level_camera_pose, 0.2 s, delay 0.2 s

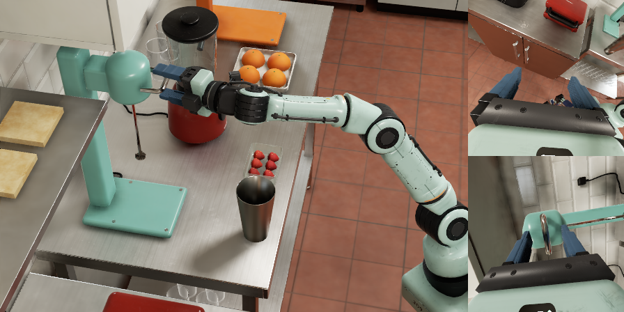R -178 1094 1323, -86 11 50, 12 99 -1, 59. L 444 1256 718, -75 66 8, 2 -10 100, 94. Camera 1545, -2 71 71, 100 2 0
R455773581414511550512599499059 L611814429425566508502490600094

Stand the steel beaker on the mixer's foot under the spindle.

R470777573417512554527594521094 L611814430
